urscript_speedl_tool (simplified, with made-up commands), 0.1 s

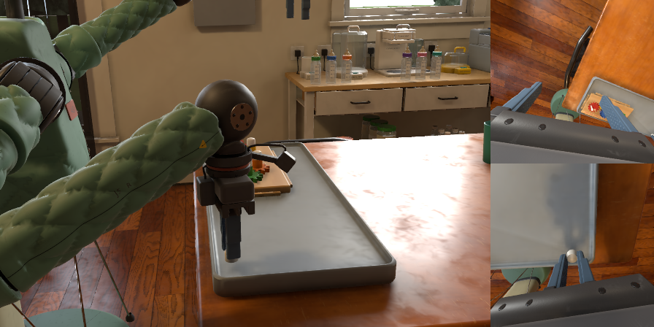R -31 359 682, 0 100 0, 27 0 -96, 19. L 147 53 1487, 0 100 0, 26 0 -96, 110. Camera 420, -1 32 95, 100 3 0

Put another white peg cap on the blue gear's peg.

right: speedl(in_tool([0.058, -0.191, -0.091, 0.00, 0.00, 0.00]), a=5)
right: rq_move(254)
left: speedl(in_tool([0.000, 0.001, 0.000, 0.00, 0.00, 0.00]), a=5)
left: rq_move(0)
